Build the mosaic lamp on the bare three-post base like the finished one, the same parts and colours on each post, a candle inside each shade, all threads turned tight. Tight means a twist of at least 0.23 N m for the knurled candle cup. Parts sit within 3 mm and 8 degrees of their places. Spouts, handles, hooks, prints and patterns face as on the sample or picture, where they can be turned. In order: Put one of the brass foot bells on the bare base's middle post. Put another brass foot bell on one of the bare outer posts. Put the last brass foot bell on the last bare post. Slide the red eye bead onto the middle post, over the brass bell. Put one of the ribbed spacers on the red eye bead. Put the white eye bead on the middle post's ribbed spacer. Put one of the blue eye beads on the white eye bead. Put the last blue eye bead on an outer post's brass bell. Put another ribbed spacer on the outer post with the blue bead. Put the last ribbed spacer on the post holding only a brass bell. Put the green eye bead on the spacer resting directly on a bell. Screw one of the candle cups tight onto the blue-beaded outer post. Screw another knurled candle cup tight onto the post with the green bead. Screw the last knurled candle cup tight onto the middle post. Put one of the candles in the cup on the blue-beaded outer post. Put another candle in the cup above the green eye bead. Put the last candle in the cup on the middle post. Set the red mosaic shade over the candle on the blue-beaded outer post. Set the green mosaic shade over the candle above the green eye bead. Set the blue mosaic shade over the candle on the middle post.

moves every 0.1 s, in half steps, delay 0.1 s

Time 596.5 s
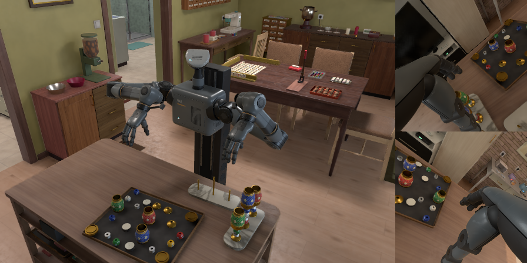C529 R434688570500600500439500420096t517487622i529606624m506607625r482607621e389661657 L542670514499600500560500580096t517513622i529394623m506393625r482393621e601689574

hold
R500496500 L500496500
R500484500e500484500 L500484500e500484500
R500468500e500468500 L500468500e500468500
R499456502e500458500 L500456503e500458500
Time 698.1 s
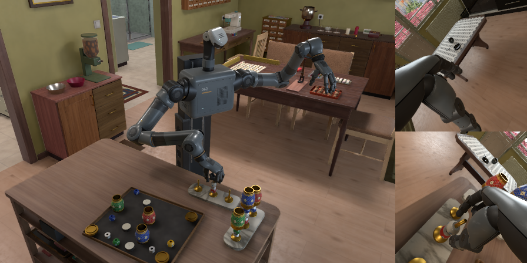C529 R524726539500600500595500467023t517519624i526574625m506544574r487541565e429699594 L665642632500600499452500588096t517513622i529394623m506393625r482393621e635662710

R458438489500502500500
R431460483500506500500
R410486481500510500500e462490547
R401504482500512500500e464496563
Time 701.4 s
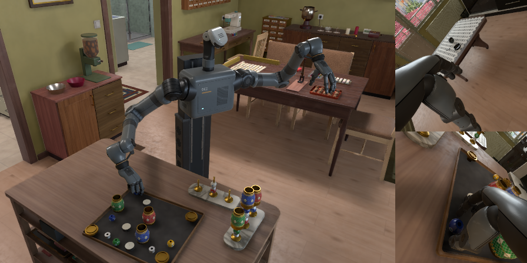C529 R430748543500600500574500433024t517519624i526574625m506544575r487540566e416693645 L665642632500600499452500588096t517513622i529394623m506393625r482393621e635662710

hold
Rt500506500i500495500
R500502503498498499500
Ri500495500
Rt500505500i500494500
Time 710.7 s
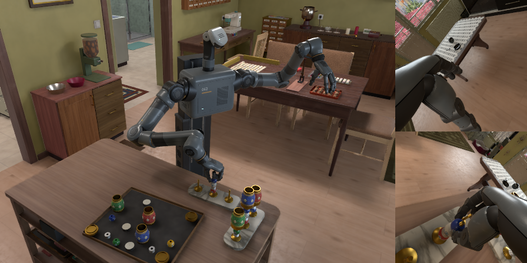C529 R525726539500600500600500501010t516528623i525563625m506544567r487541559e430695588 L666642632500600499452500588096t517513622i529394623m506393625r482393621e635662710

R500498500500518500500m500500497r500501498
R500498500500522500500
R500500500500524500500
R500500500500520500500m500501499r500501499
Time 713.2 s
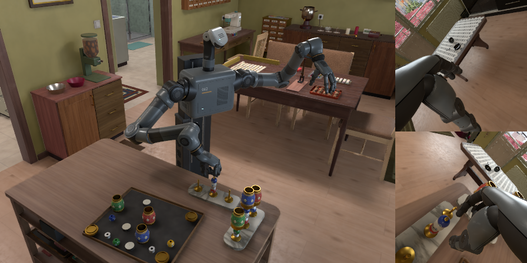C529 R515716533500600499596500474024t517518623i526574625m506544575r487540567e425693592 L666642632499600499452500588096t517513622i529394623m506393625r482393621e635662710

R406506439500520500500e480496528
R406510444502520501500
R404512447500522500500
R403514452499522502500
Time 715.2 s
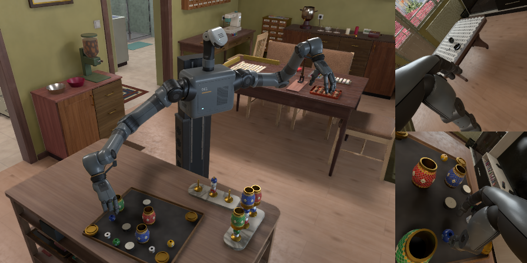C529 R412736499501600500555500416024t517518623i526574625m506544575r487540567e415689604 L665642632500600499452500588096t517513622i529394623m506393625r482393621e635662710

hold
R500498500
hold
R500502500
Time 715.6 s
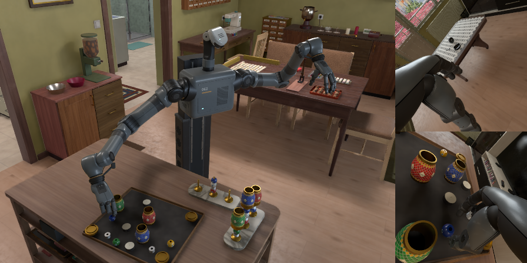C529 R410738499500600500554500416024t517518623i526574625m506544575r487540567e416689604 L665642632500600499452500588096t517513622i529394623m506393625r482393621e635662710

R501510498
R501518498
R501530498
R501540498
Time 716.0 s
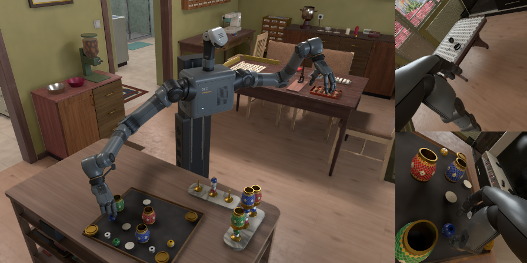C529 R410740499500600500554500416024t517518623i526574625m506544575r487540567e416690604 L665642632500600499452500588096t517513622i529394623m506393625r482393621e635662710

R501534498
R500522500
R499512502
hold
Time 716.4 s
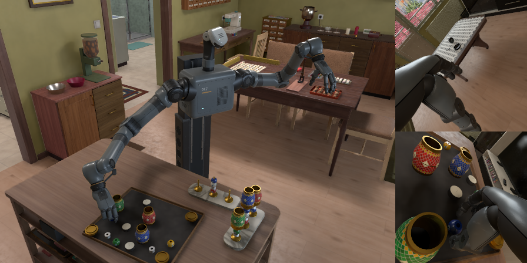C529 R410747499500600500554500416024t517518623i526574625m506544575r487540567e418692603 L665642632500600499452500588096t517513622i529394623m506393625r482393621e635662710

hold
hold
R500502500t500505500i500495500
hold
R500502500i500495500
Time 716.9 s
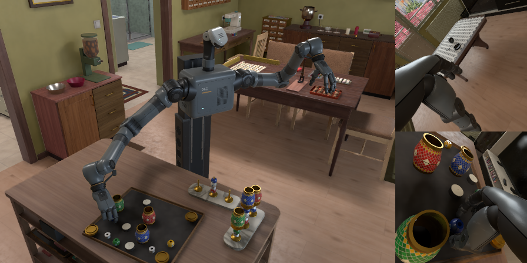C529 R410748499500600500554500416019t517522623i526571625m506544575r487540567e418692603 L665642632500600499452500588096t517513622i529394623m506393625r482393621e635662710

Rt500504500i500495500
Ri500495500
Rt500503500i500495500
Rt500503500i500495500
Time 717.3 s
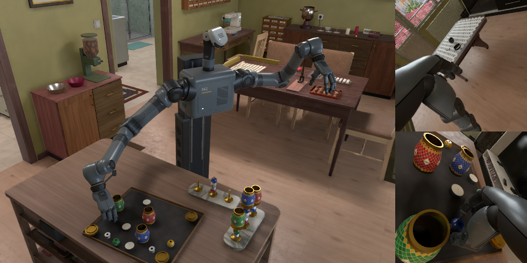C529 R410748499500600500554500416014t517525623i525566625m506544575r487540567e418692603 L665642632500600499452500588096t517513622i529394623m506393625r482393621e635662710

Rt500504500i500497500
Rt500504499i500495498
R500496500t501509498i499490497m500500497r500500497
R502482501t501513496i499486495
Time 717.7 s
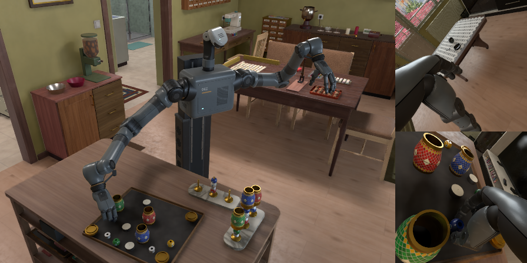C529 R410748499500600500554500416011t517526623i525563625m506544574r487540566e418692603 L665642632500600499452500588096t517513622i529394623m506393625r482393621e635662710

R507464501m500500497r500500497
R528448497t502514496i499486495m500500497r500500497
R553438494t503514497m500500497r500500497
R579442495500502500500m500500497r500500497
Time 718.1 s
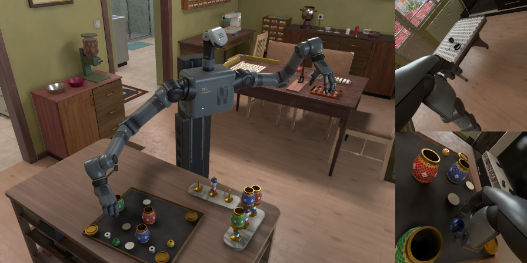C529 R414739499500600499554500416010t515527623i525562625m506544570r487540562e417691604 L665642632500600499452500588096t517513622i529394623m506393625r482393621e635662710

R595452494
R602460498501502498500t504514497m500500497r500501497
R605466501501502498500
R606472503500502500500
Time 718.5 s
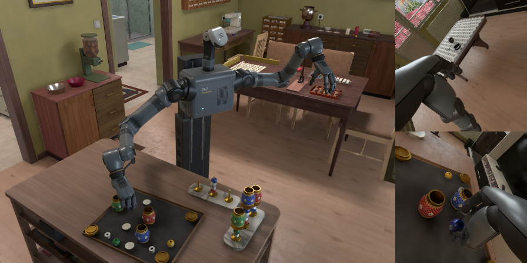C529 R435729498500600500553500415010t516527623i525562625m506544567r487541559e417691606 L666642632500600499452500588096t517513622i529394623m506393625r482393621e635662710

R607474505500502500500m500500497r500501498
R606476509501504498500
R606480512
R605482516498502499500
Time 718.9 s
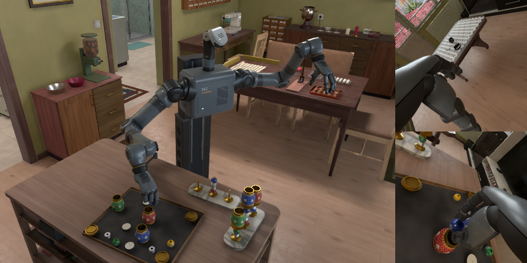C529 R459724499500600500550500414010t516527623i525562625m506544564r487542557e419693603 L666642632500600499452500588096t517513622i529394623m506393625r482393621e635662710

R609482519498502499500
R608486523
R605486526500502500500
R605488529
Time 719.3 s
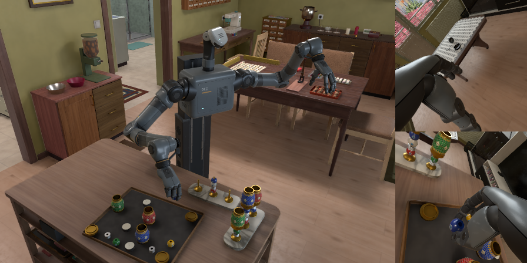C529 R482720504500600500549500413010t516527623i525562625m506544564r487542557e424696599 L665642632500600499452500588096t517513622i529394623m506393625r482393621e635662710

R603490532501502498500
R603492535501504498500
R602492539
R601494544500502500500
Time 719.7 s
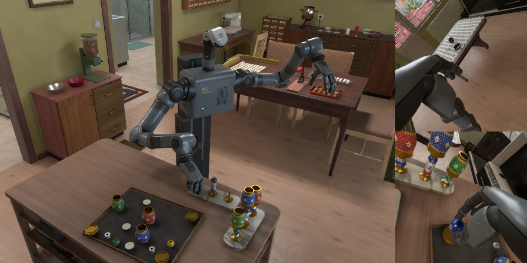C529 R508718512500600500547500412010t516527623i525562625m506544564r487542557e434701591 L665642632500600499452500588096t517513622i529394623m506393625r482393621e635662710

R601498546500502500500
R599502547500502500500
R596504550
R586510549501502498500
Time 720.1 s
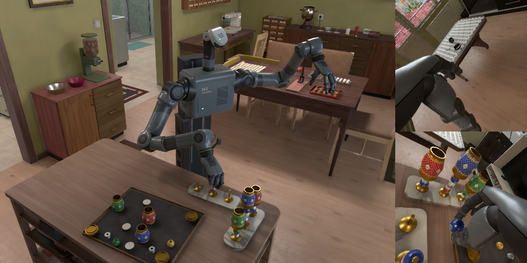C529 R527718521499600500545500411010t516527623i525562625m506544564r487542557e443704587 L666642632500600499452500588096t517513622i529394623m506393625r482393621e635662710

R574516545
R552520532
R527520517500500500500t505514496m500501500r500501500
R509514508
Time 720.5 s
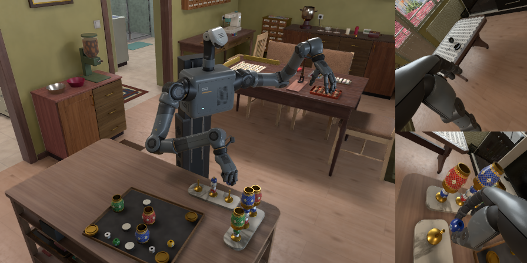C529 R541722529500600500544500410010t516527623i525562625m506544564r487542556e453707585 L666642632500600499452500588096t517513622i529394623m506393625r482393621e635662710

hold
R500500500
hold
R500500500
R500504500
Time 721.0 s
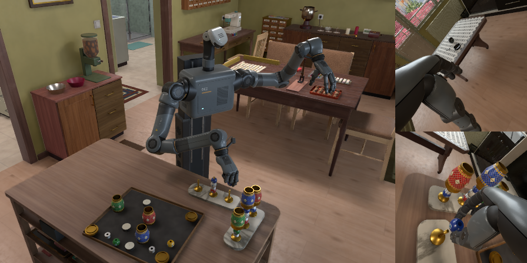C529 R542723530500600500544500410011t518527623i525563625m506545564r486543556e454708585 L665642632500600499452500588096t517513622i529394623m506393625r482393621e635662710

R498510499
R498512499t502514496
R498512499499500502500
R500512500
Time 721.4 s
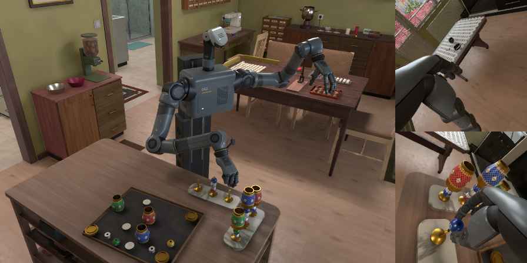C529 R542725530500600500544500410011t518527623i525562625m506545564r486543556e453708586 L665642632500600499452500588096t517513622i529394623m506393625r482393621e635662710

R499512502
R499510502
R500510500
R500510500
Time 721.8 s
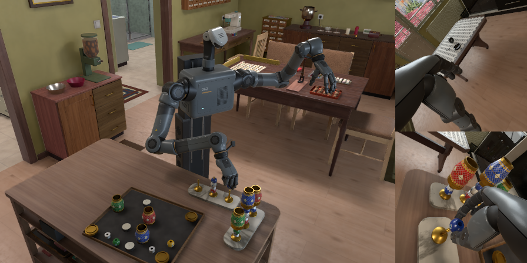C529 R542728530499600499544500410011t517527623i525562625m506545564r486543556e453709587 L666642632500600499452500588096t517513622i529394623m506393625r482393621e635662710

R500510500
R500512500
R500512500
R500510500
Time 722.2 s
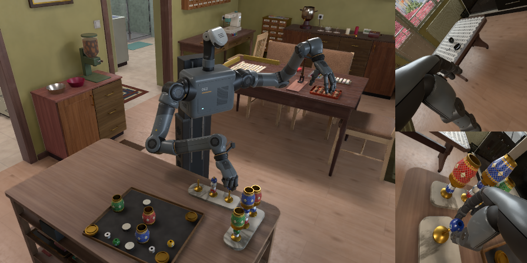C529 R542730530499600500544500410011t517527623i525562625m506545564r486543556e453709588 L666642632500600499452500588096t517513622i529394623m506393625r482393621e635662710

R500510500
hold
R500502500
hold
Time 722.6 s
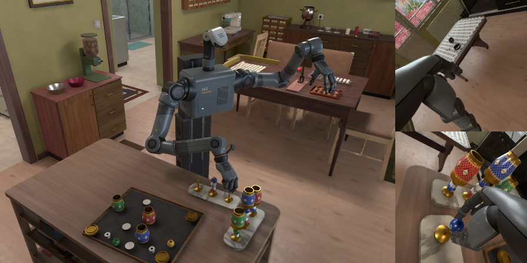C529 R542732530499600499544500410010t517527623i525562625m506545564r486543556e452709588 L666642632500600499452500588096t517513622i529394623m506393625r482393621e635662710

hold
R499508502
R500518500e492500501
R500530500
R500538500
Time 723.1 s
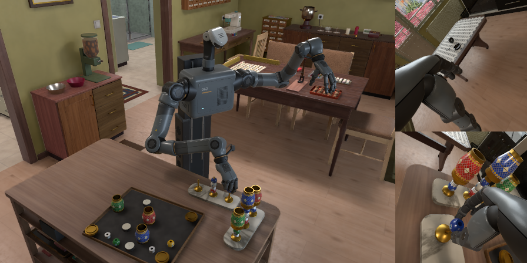C529 R542734530499600499544500410010t517527623i525563625m506545564r486543556e452709589 L666642632500600499452500588096t517513622i529394623m506393625r482393621e635662710

R500534500
R499522502
R499510502
hold
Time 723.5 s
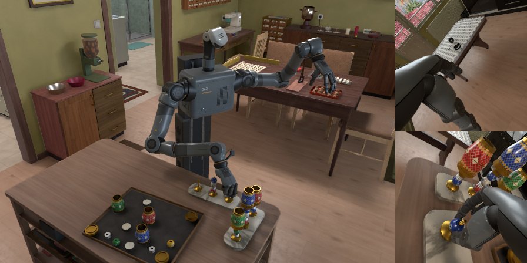C529 R542741530499600499544500410010t517527623i525563625m506545564r486543556e451710590 L666642632500600499452500588096t517513622i529394623m506393625r482393621e635662710

hold
hold
R500502500t501507499i499493498
Rt500499500i500499500
Ri500501500
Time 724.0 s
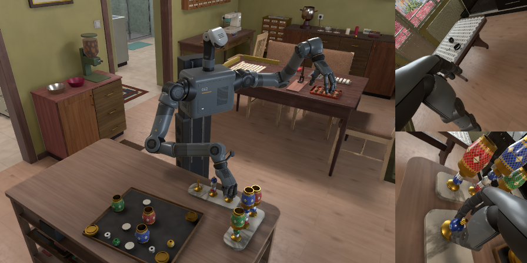C529 R542741530499600500544500410011t517527623i525563625m506545564r486543556e451710590 L666642632500600499452500588096t517513622i529394623m506393625r482393621e635662710

Rt500499500i500502500
Rt500498500i500502500
Rt500497500i500502500
Rt500495500i500506500m500499504r500499504
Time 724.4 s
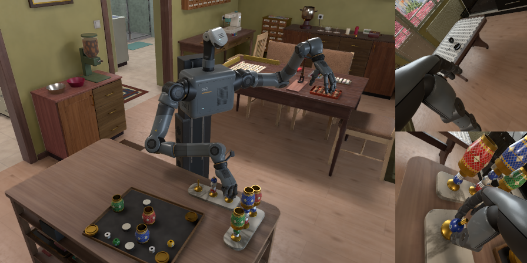C529 R542741530499600500544500410014t517525623i525565625m506545564r486543556e451710590 L666642632500600499452500588096t517513622i529394623m506393625r482393621e635662710

Rt500497500m500498507r500499505
Rm500498507r500499505
Rm500500506r500499505
R500494500m500501505r500499505
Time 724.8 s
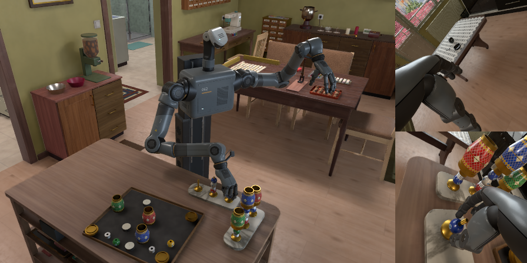C529 R542741530499600499544500410020t517521623i526571625m506543570r487542562e451710590 L666642632500600499452500588096t517513622i529394623m506393625r482393621e635662710

R500478500r500499504
R497458497m500500502
R492436494
R475434480
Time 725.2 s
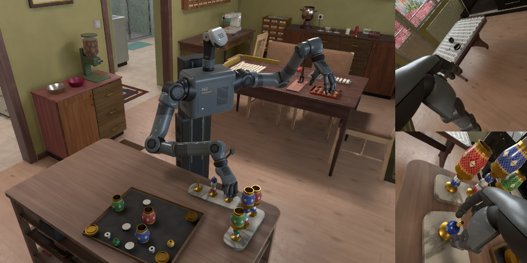C529 R542737529499600499544500410020t517521623i526571625m506544575r487541566e451710589 L666642632500600499452500588096t517513622i529394623m506393625r482393621e635662710

R446452456500502500500
R422474437
R413486432500502500500
R412492434500504500500e452474502
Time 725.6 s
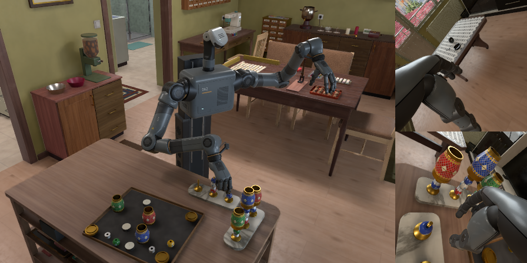C529 R531726521500600499544500410020t517521623i526571625m506544575r487541566e446706587 L666642632499600499452500588096t517513622i529394623m506393625r482393621e635662710

R410494437500504500500
R409496441500504500500
R406498444500504500500
R405498446500504500500
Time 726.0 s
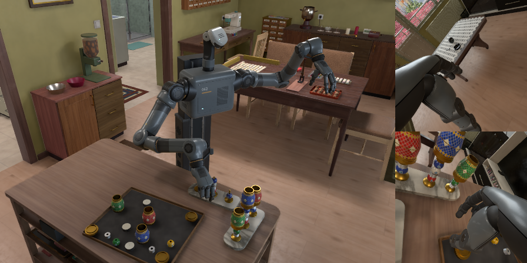C529 R512724507500600500541500409020t517521623i526571625m506544575r487541566e437700588 L666642632500600499452500588096t517513622i529394623m506393625r482393621e635662710

R404500447500504500500
R400502449499504502500
R399502454499504502500
R399504456500504500500
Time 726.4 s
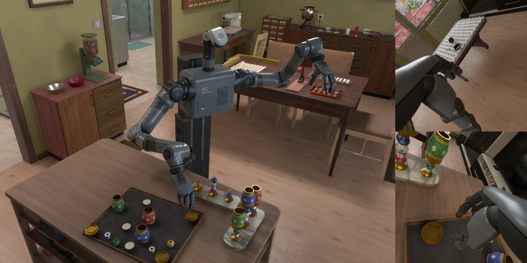C529 R487724494500600500539500408020t517521623i526571625m506544575r487541566e428695590 L665642632500600499452500588096t517513622i529394623m506393625r482393621e635662710

R398504461500504500500
R398506464
R397508465500504500500
R396510470
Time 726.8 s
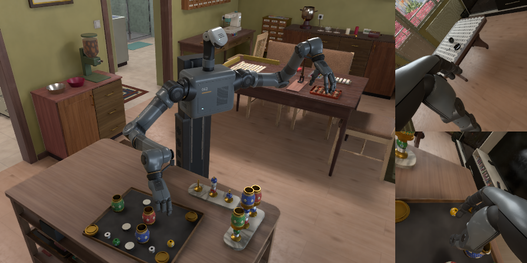C529 R465725486500600500537500407020t517521623i526571625m506544575r487541566e424691591 L665642632500600499452500588096t517513622i529394623m506393625r482393621e635662710

R393508473499504502500
R394510475497504500500
R394514478500504500500
R394518481500504500500
